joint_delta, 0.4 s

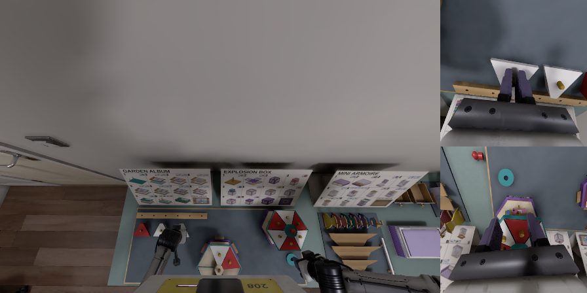R joints -2 74 -91 130 -4 -55 78, 22 -337 214, 0 0 -100, -25 97 0, 48. L joints -37 9 -13 99 -1 -61 17, 98 208 58, 0 0 -100, 0 100 0, 10. Torso joints 701. Base. Head 0 69. Camera 216 0 994, 36 0 -93, 0 -100 0

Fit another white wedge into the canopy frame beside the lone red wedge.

R500500500500499500500500 L440540462656485410453490 B500500500
